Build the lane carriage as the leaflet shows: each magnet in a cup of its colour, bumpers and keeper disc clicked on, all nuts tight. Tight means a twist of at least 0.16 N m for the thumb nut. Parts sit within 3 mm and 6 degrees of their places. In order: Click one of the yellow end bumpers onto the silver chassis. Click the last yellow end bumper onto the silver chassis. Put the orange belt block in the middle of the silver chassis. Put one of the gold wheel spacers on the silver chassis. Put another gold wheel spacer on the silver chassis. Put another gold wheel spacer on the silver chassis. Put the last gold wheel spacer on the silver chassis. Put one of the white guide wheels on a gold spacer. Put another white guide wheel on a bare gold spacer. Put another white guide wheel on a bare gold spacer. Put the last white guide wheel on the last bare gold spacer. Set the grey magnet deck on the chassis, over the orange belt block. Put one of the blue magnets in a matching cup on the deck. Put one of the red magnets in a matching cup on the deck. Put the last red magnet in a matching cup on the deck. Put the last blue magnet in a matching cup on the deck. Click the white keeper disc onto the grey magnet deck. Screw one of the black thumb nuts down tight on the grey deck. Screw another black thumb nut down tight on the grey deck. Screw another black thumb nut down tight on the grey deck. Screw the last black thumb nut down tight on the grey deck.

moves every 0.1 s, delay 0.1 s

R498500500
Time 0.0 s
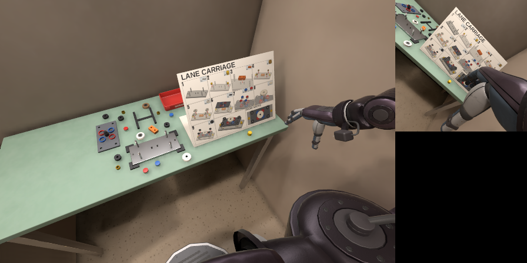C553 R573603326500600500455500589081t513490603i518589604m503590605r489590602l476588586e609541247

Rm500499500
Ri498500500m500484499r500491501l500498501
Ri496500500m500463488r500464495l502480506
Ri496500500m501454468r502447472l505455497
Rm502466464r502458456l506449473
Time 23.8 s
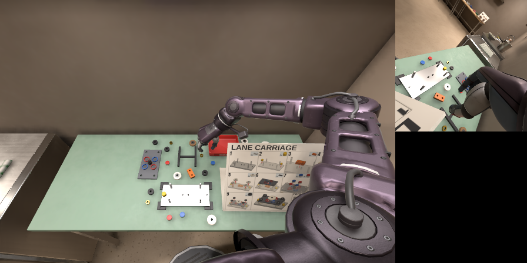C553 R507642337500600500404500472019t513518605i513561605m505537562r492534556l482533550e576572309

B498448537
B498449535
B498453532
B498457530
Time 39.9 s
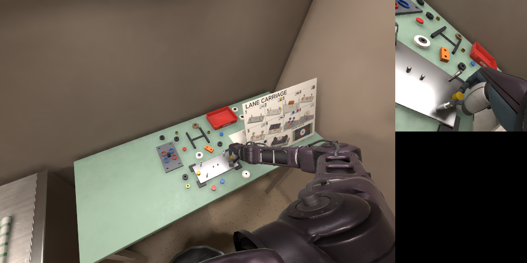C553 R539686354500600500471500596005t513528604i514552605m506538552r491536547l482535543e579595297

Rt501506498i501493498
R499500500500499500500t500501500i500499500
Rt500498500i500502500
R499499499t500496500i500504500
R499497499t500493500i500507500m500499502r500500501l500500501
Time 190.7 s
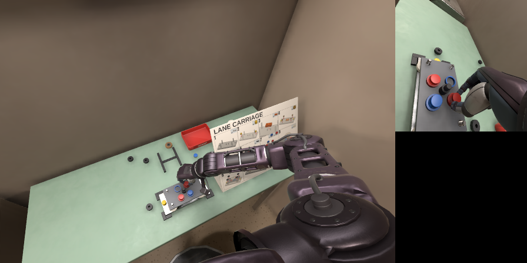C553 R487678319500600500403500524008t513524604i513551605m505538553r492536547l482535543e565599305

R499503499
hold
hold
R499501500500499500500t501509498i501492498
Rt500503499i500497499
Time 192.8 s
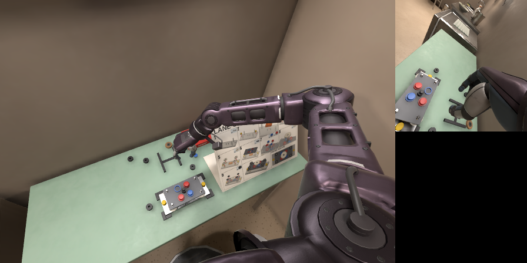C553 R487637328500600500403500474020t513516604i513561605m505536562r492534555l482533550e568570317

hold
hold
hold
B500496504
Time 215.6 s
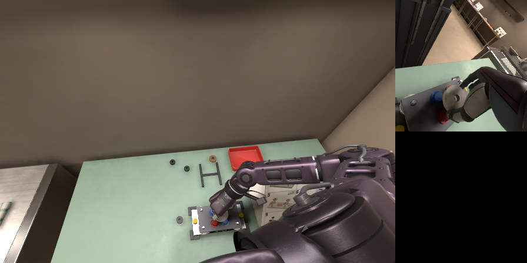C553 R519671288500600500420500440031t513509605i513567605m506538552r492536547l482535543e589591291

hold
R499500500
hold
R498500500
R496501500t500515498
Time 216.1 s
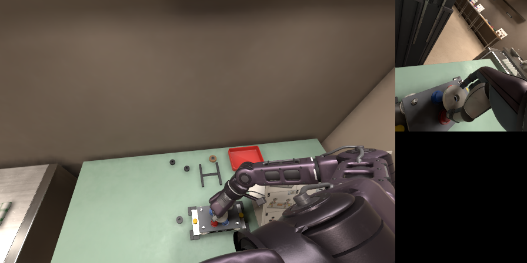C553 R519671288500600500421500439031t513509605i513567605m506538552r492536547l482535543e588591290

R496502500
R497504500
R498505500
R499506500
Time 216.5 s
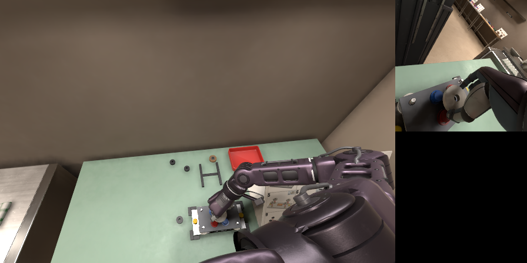C553 R518672288500600500421500439031t513509605i513567605m506538552r492536547l482535543e588592291

R499506500
R499506500
R499504500
R499502500
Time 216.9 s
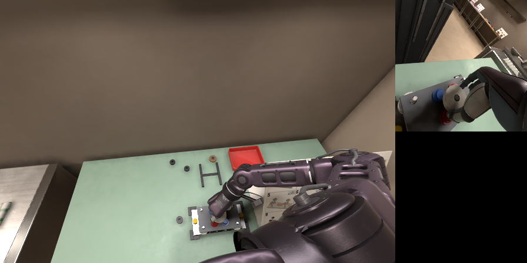C553 R518675288500600500421500439031t513509605i513567605m506538552r492536547l482535543e587593290

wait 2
Rt500507499i500493499
R499500500500499500500t500500501i500499500
Rt500498500i500502500
R499499500t500496500i500504500
R499497499t500495499i500506500m500499502r500500501l500500501
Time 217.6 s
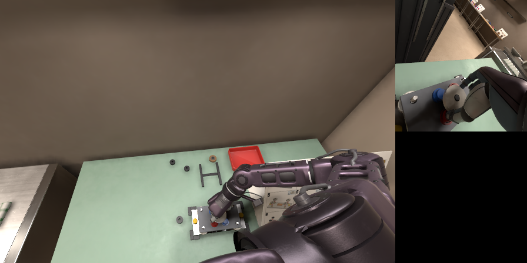C553 R518675288500600500421500439034t513507605i513569605m506538552r492536547l482535543e587594290

R499495499t500498500m500499505r500499504l500499503
R500493500m500500506r500499503
R502492500500501499500m500500505r500498504l501498504
R502494500m500500505r500499503
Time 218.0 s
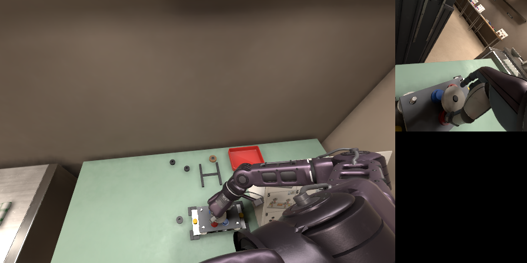C553 R518673288500600500421500438039t513504604i513574605m506537557r492535550l482534546e587593290

Rr500499503l500500502
Rl500500501
R499500499r500500502l500500502
hold
Rt500511500i500488500
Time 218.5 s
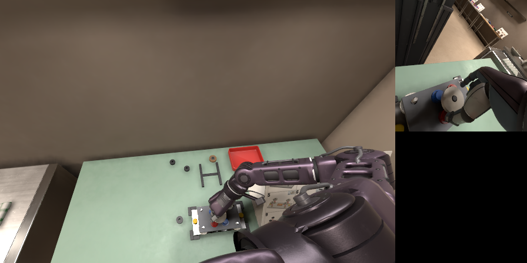C553 R519672288500600500421500439039t513504605i513574605m506537562r492534555l482533550e588591291

R499500500500499500500
Rt500510500i500489500
Rt500502500
Rt500501500
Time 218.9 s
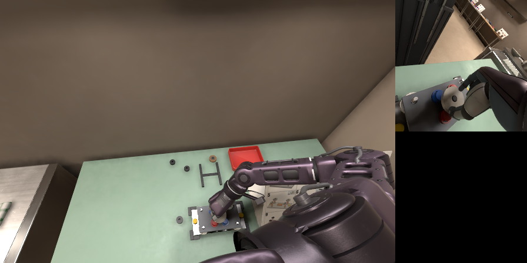C553 R519672288500600500421500438021t513515605i513561605m506537562r492534555l482533550e588592291

Rt500503500
R499501499t500504499i500496499
R499504499t500502500i499500500
R499506499t500501500
R499506499
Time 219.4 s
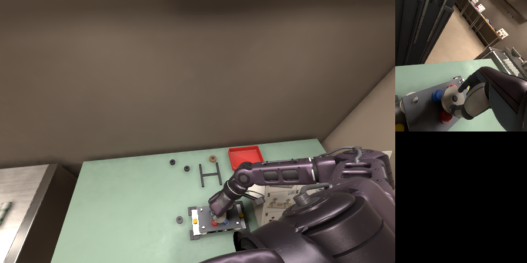C553 R519673288500600500421500438018t513518604i513559605m506537562r492534555l482533550e588592290

R499506500i500502500
R500509500i500503500
R500510500
Rt499502500i500504501
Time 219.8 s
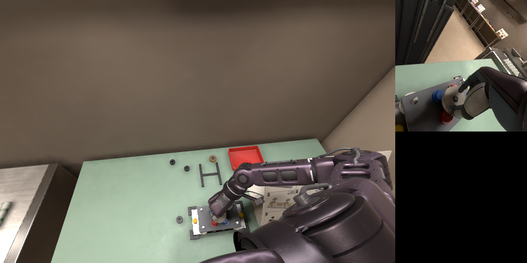C553 R518673288500600500421500438018t513517605i513558605m506537562r492534555l482533550e587593291

hold
Rt500505500i500500501
Rt500508499i501495500m500500499r500500498l500500498
R499500501t500509498m500500497
Rr500500497l501500498
Rt500508499i500495499m500500497l501501498
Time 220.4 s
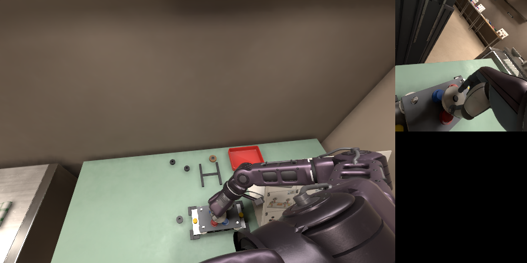C553 R519673288500600500421500438012t513522604i514556605m506537560r492534553l482533548e587593291

Rt500504500i500497499m500500497r500500498
Rt500503500i500496499r500500498l500500498
R499501499l500500499
R500505499500499500500t500494501i500506501m500500501r500500501l500500501
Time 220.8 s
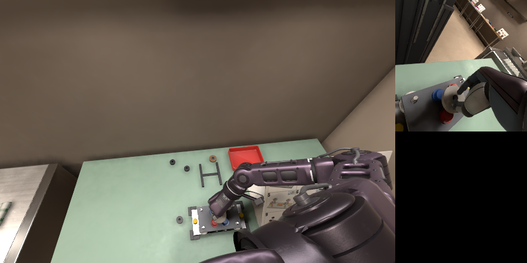C553 R518673288500600500421500438004t513528603i514551603m506537556r492534551l482533546e587593290

R500507499t499483502i499518502m500499503l500500502
R500507499500499500500t499477502i499523502m500499504r500499503l500500503
R501506500t499474501i498524501m499500505l500500501
R501505501t499472500i498525500r500500502l500500501
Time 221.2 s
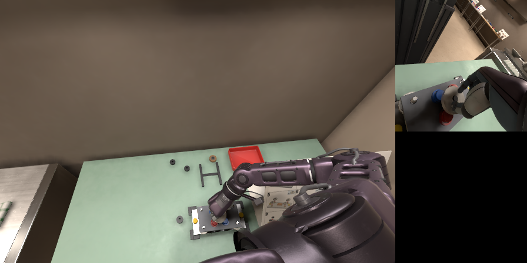C553 R518674289500600500422500438017t513519604i513562605m505536561r492533554l482533548e587593291

R501500501t500475499i499523499l500500501
R500489504500502500500t500475499i500503500
R494478511500505500500t500495500i501495501r500500501
R482478525500508500500t500506501
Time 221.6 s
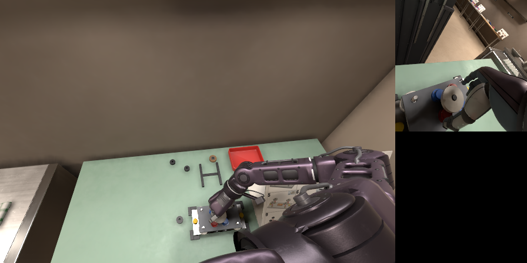C553 R518671289500600500421500439051t513494603i512580604m505537563r492533555l482533549e588592290

R473485540500511500500t500509501
R469493548500512500500i500498500l500499501
R468498551500512500500t500503500
R468500550500512500500
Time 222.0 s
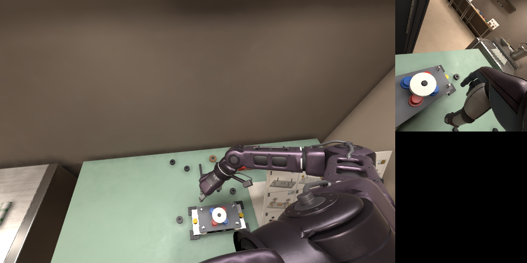C553 R508666305500600500413500451041t513503604i513575605m505537563r492533555l482533550e583593295

R468500550500512500500
R469500550501512500500
R470504549501512500500
R471513546501513500500
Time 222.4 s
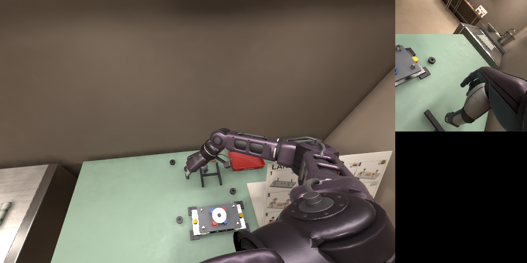C553 R494666328500600499405500468039t513503604i513574605m505537563r492533555l482532550e566601303

R475524540501512500500
R482535529501511500500
R489541517501510500500
R495538507502507500500
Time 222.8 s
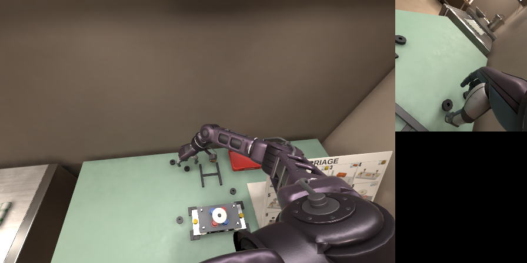C553 R486679340500600498401499484039t513503604i513574605m505537563r492533555l482532550e550608304

R499530501502504499500
R500522499
R500515499
R500508499
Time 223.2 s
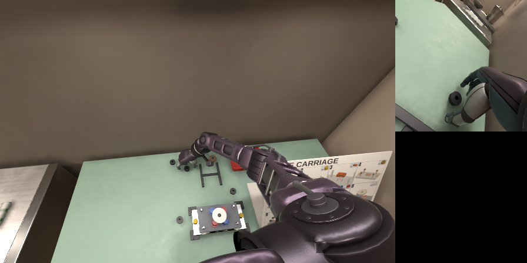C553 R486688341500600500401500487039t513503604i513574605m505537563r492533555l482532550e545611302

R500503499
hold
hold
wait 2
R500499498
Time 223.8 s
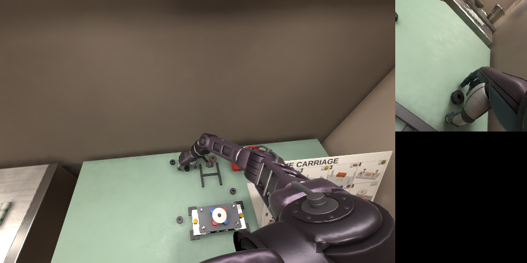C553 R486689341500600500401500487039t513503604i513574605m505537563r492533555l482532550e543611302

hold
hold
hold
Rt500505500i500494500
R500499499500499500500
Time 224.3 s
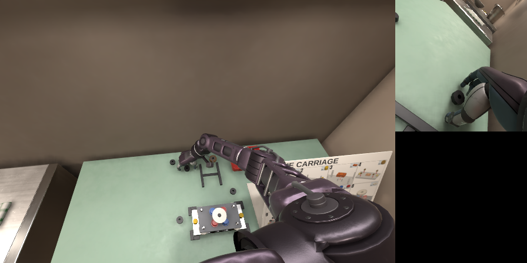C553 R486689341500600500401500487038t513505604i513573605m505537563r492533555l482532550e544611302

Rt500505500i500494500
Rt500504500i500495500
Rt500504500i500495500
Rt500504500i500495500
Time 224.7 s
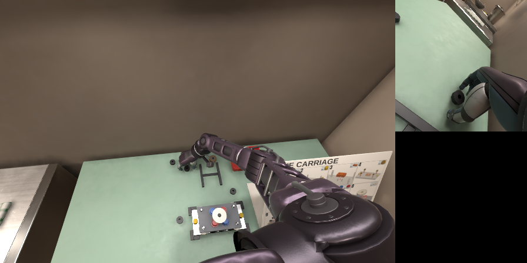C553 R486689341500600500401500486028t513510604i513565605m505537563r492533555l482532550e544611302

Rt500504500i500495500
Rt500504500i500496500
Rt500504500i500496500
Rt500504500i500496500
